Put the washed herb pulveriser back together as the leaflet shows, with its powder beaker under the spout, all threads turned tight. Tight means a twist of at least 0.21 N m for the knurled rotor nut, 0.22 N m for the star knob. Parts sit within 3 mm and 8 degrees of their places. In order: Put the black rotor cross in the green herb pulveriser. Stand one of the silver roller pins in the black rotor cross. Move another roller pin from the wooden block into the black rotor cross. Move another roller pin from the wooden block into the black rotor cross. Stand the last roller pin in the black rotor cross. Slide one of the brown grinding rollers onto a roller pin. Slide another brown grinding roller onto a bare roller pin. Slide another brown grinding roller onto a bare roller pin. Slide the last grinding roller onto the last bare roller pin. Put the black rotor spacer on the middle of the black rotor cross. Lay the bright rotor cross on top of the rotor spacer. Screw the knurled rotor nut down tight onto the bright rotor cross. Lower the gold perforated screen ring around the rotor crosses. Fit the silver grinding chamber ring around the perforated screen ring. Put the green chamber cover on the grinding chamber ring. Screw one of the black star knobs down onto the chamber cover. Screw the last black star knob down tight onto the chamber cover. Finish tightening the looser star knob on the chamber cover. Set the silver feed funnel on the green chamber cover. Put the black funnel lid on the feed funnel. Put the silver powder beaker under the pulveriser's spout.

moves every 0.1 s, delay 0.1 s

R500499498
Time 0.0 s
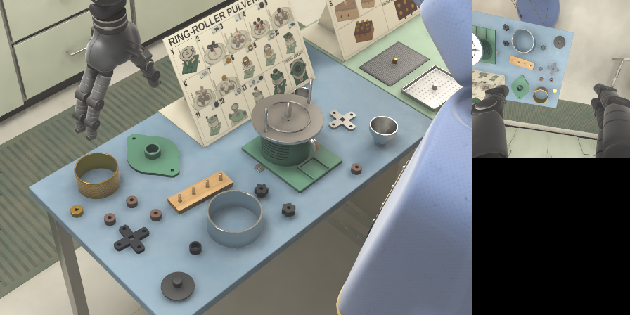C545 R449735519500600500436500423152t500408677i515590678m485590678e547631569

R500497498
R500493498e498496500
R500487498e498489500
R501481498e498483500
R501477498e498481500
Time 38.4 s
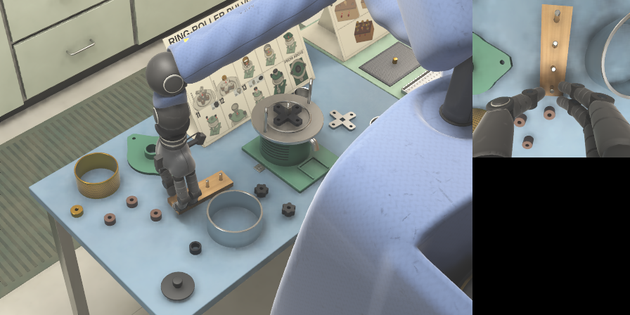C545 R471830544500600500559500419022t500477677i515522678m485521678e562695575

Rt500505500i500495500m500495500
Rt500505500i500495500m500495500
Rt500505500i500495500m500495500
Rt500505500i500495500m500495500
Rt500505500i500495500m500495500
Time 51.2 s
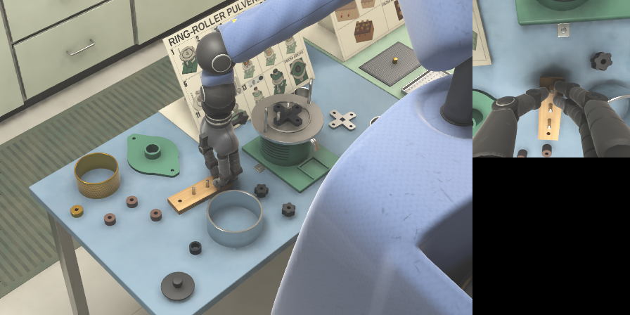C545 R495830561500600500559500419008t500484677i515515679m485514678e586689583

Rt500505500
Rt500502499i500497498m500499499
Rt500504498i500496497m500498498
R500497499t500506496i500494496m500496497
R500494499t500506497
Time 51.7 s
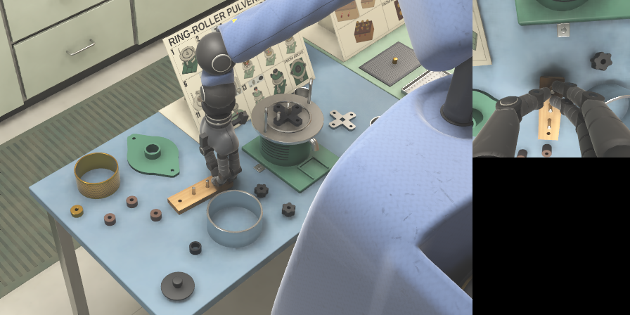C545 R495830561500600500559500419000t500488677i515510679m485508678e586689583

R500487500500501500500i500493497m500497499
R501479504
R504472512500507500500
R507467523500518500500
R511465532500528499500e522484503
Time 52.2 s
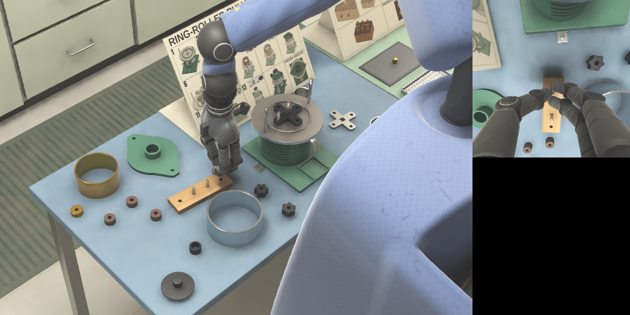C545 R496822564500600500555500416000t500490676i515510678m485505676e589684584

R513464540500534499500e524484504
R514464543500536500500
R515465544500536500500
R517462544500536499500e523482502
R524466539500536499500e520473500
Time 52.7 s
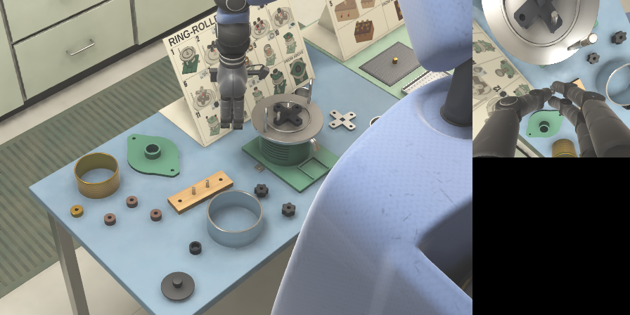C545 R503803586499600500496500400000t500490676i515510678m485505676e604676586

R533471528501535499500e531479500
R544480513501535499500e542493499
R548493500500531499500e545502498
R541501494500524500500e539507497
R528506493500515500500
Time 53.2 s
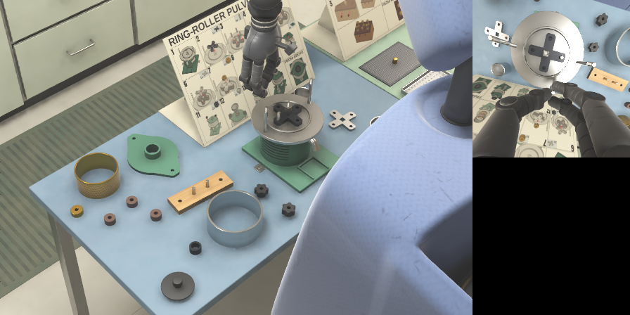C545 R523791598500600500436500423000t500490676i515510678m485505676e624668585

R515511494500506499500
R506509497
R501506498
hold
hold
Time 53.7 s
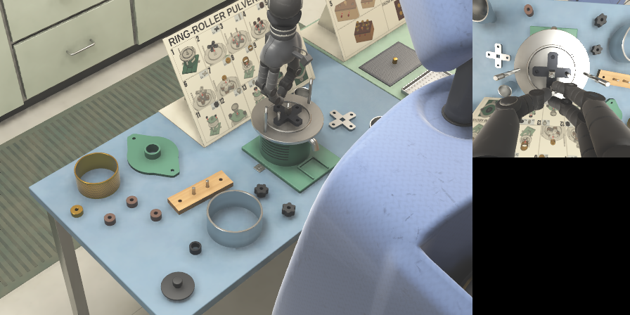C545 R532795597500600500426500433000t500490676i515510678m485505676e631671584

hold
R500499498
hold
hold
hold
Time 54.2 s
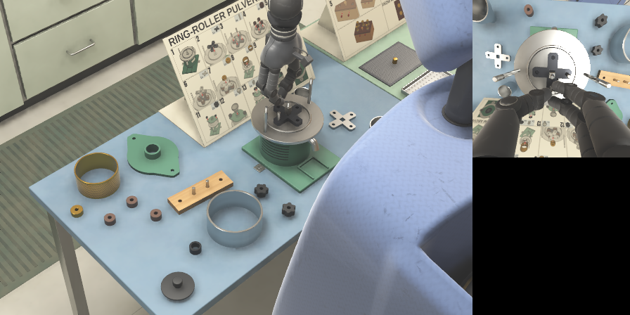C545 R532796597500600500426500432000t500490676i515510678m485505676e631672584

R500499500499500501500
R500500501497500502500
R500501502496500503500
R500502503495500503500
R500502502496500503500t500504499i500492497
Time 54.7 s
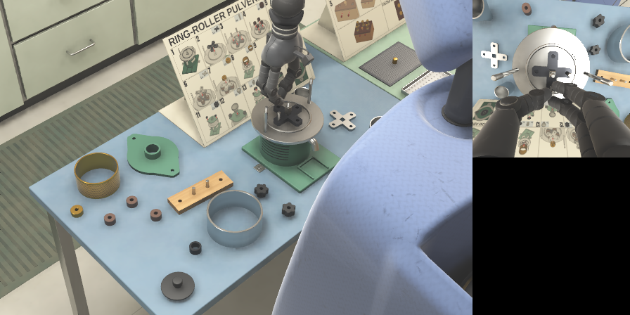C545 R532797598497600495427495432000t500490676i515510678m485505676e633673584

R499502500
R499501498
R500501498
hold
R500501499
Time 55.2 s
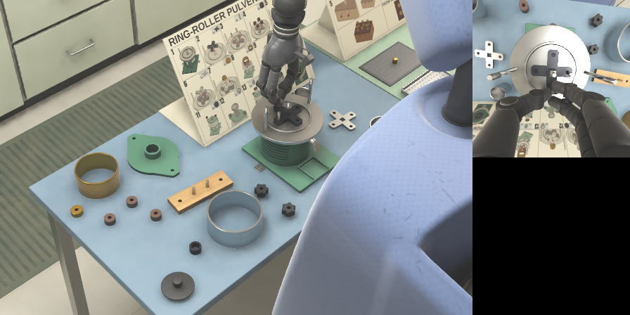C545 R532798598495600493427492433000t500490676i515510678m485505676e635674584

R500501499
R500501498
R500501498
R499501499
R499500499
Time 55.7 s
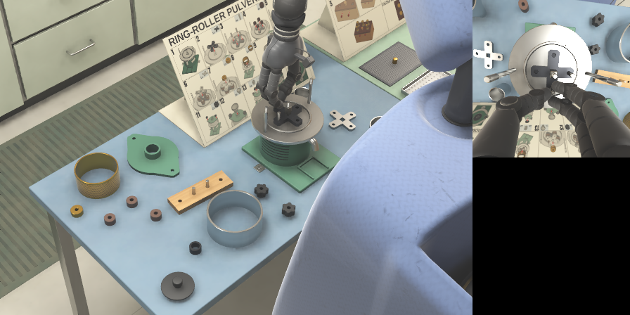C545 R532800598495600493427492433000t500490676i515510678m485505676e635675584

hold
hold
Rt500503499i500494498
Rt500501499i500498499m500499500
Rt500499500i500501500m500501500
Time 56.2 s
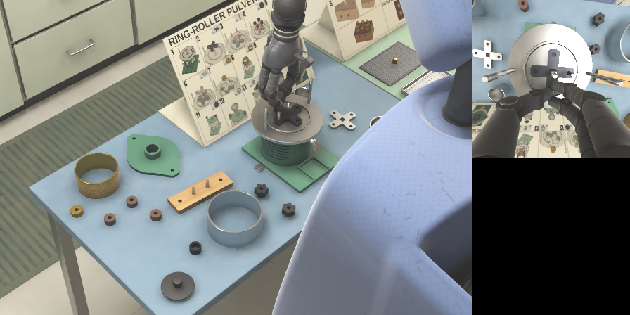C545 R532800598495600493427492433000t500490676i515510678m485505676e634676584

Rt500498500i500502500m500503500
Rt500497500i500503500m500504500
Rt500496500i500504500m500505500
Rt500490500i500510499m500513501
Rm500512501
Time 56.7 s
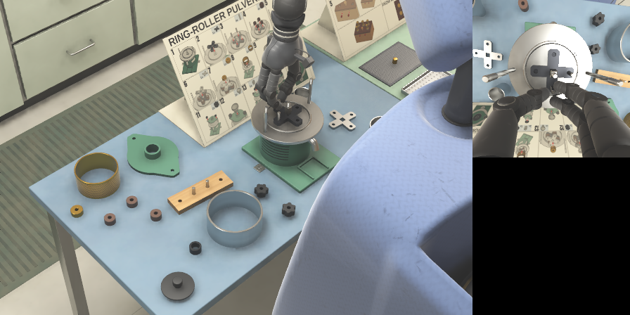C545 R532800598495600493427492433004t500485676i515514679m485509676e634676584

Ri500506500m500510502
Rm500505501
Rm500503501
hold
R500497499
R500493499
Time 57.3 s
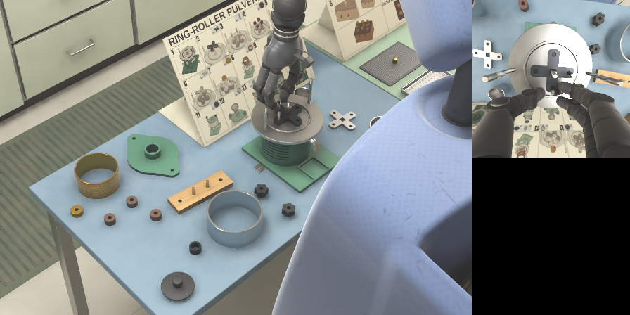C545 R532800598495600493427492433021t500477676i515522678m485521678e634676584

R499489498
R493483496
R484480494500497499500
R469484491500488499500e466489504
R456491488501479499500e452490505
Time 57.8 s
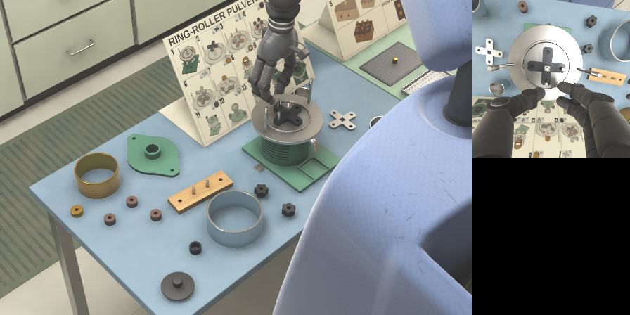C545 R528794597495600493428492431021t500477676i515522678m485521678e632673584

R447495486502473499500e441493503
R444499483502471500500e438496500
R447504478502470500500e442499498
R452507472502470500500e445500496
R460516464502470501500e450505494
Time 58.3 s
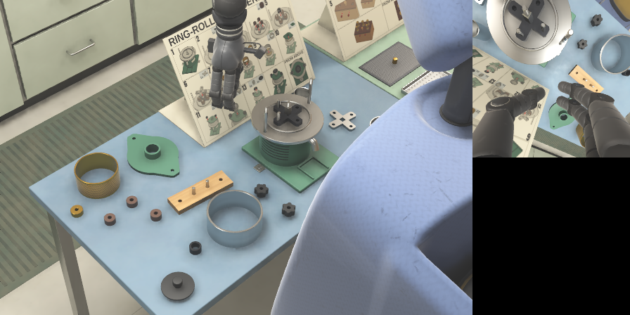C545 R499793588500600494474494404021t500477676i515522678m485521678e602668585

R467522458502470501500
R476526454502471501500
R482528452502471502500
R485529452502471502500
R487529455501473502500
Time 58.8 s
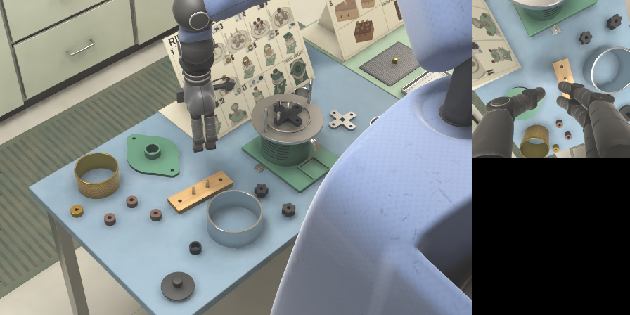C545 R484807565501600498530498405021t500477676i515522678m485521678e580672582

R489526463501478501500e475513494
R491522472501483501500
R495518482500491501500
R498515490
R499508496500500501500
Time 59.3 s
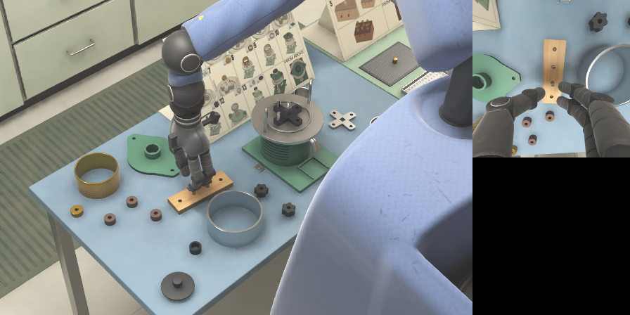C545 R479820550501600500558499419022t500477676i515522678m485521678e567679578

R499503498
hold
R500499498
hold
R500499499
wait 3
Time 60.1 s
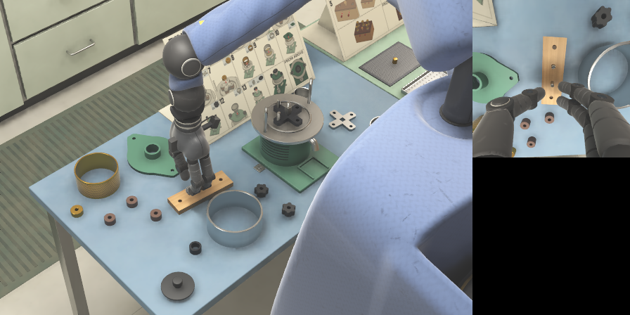C545 R479822550500600500558500419022t500477676i515522678m485521678e567681578

R500501498
R500503498
R500504498
R500504499
R500503499
R500503498
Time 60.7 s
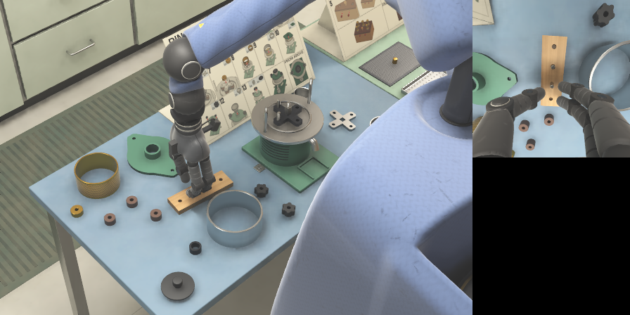C545 R479824550500600500558500419022t500477676i515522678m485521678e567683578

R500503498
R500504499
R500504499
R500504499
R500503499
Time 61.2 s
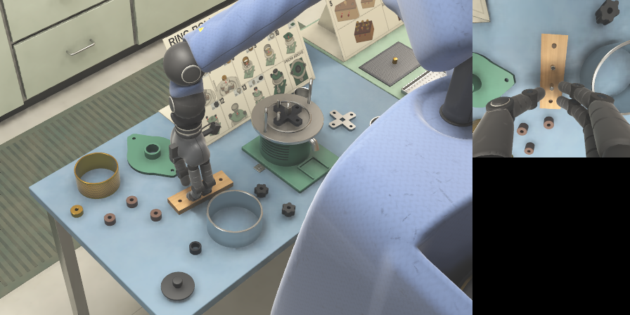C545 R479827549500600500558500419022t500477676i515522678m485521678e567684578

R500503499
R500504499
R500504499e497501499
Re497500499
hold
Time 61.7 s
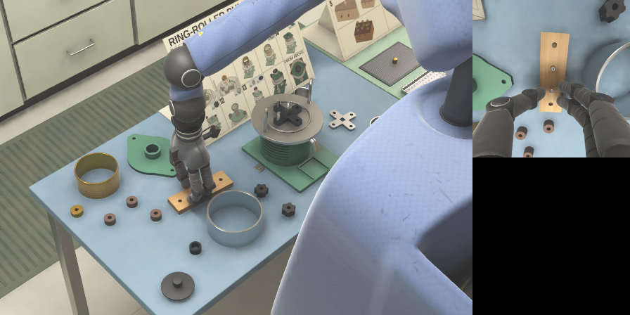C545 R479830550500600500558500419022t500477676i515522678m485521678e566686578

hold
hold
hold
Rt500504500i500495500m500496500
Rm500495500
Rt500504500i500494500m500495500
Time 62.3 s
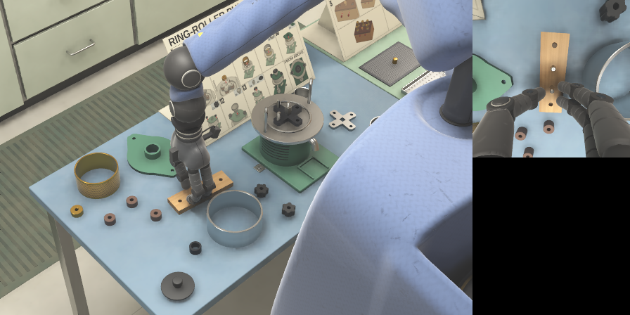C545 R479830550500600500558500419020t500478676i515521678m485521678e566685577

Rt500504500i500494500m500495500
Rt500504500i500494500m500495500
Rt500504500i500494500m500495500
Rt500504501i500494500m500495500
Rt500504501i500494500m500495500
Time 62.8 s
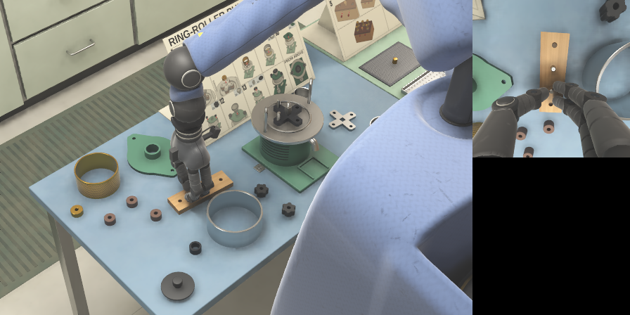C545 R479830550500600500558500419004t500485676i515511678m485512678e566685577

Rt500505500i500499500m500495500
Rt500502498i500497498m500499499
Rt500504497i500495497m500498498
R500495499t500505497i500492496m500498498
R501490499
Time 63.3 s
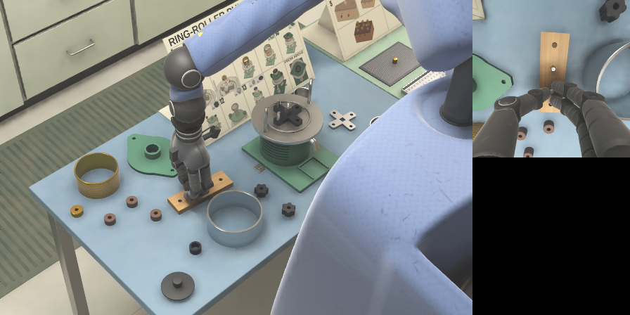C545 R479830550500600500558500419000t500488676i515510678m485508677e566685577

R505482499501499500500m500498499
R510476500501497499500i500493498
R522471502500487499500
R535470504500477499500
R546469507500470500500e541465510
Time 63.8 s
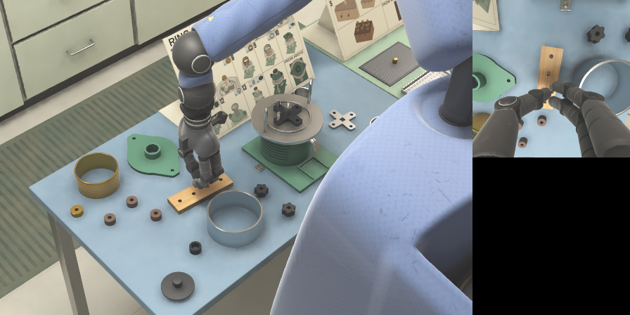C545 R487819551500600501569500427000t500488676i515509679m485506676e571678580

R552469507499466500500
R554469508499464499500
R553470507500464498500
R552469508500465499500e552468501
R553470510499465499500
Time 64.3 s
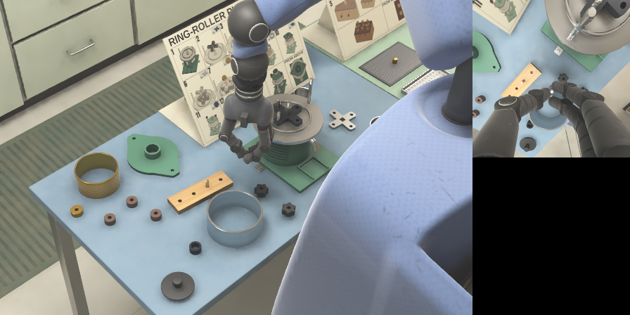C545 R515802555500600501599500484000t500488676i515509679m485505676e597659584

R552472517499464498500
R547476527500464498500e555478495
R535483539500466499500e545485494
R524491547500468499500e532493495
R515500545500473499500e525510499
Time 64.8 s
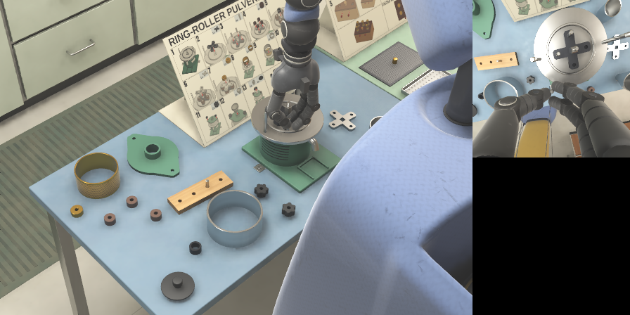C545 R538790570499600501588500548000t500488676i515509679m485505676e626646582

R509505537500480499500e521524502
R506509523501489499500e516529503
R503510511e511528503
R501507503e507524503
R500503499e505518502
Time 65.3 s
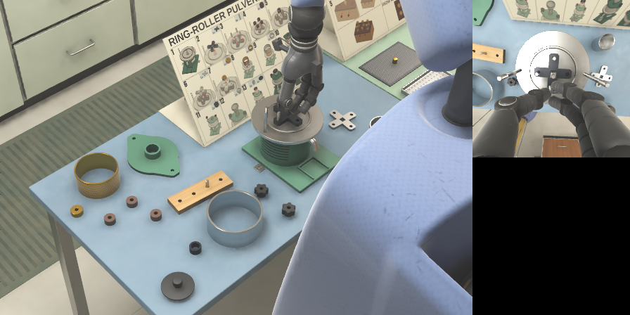C545 R543794585500600500573500568000t500488676i515509679m485505676e636655582

Re503509501
R499500498
hold
hold
hold
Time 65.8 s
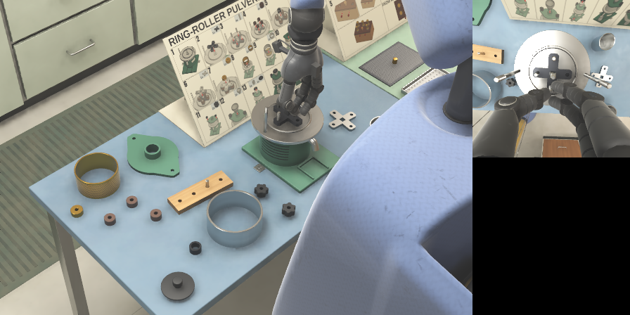C545 R543796585501600501573499568000t500488676i515509679m485505676e638659582

hold
R501499497502500500500
R502501496503500500500
R502502495504500501500
R502502496505500501500i500492496
R502501496505500500500
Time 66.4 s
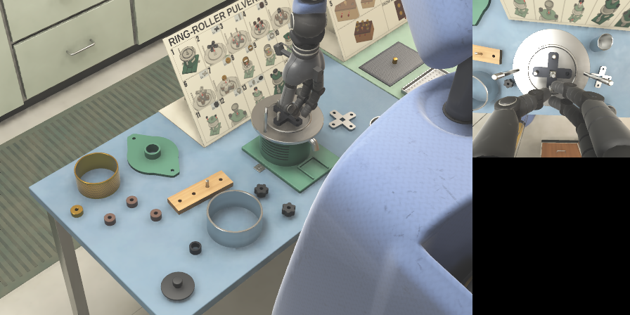C545 R543796584500600505573497568000t500488676i515509679m485505676e638660582

R501501495504500500500
R501502497
R501502498501500500500
R500501499
R499501499
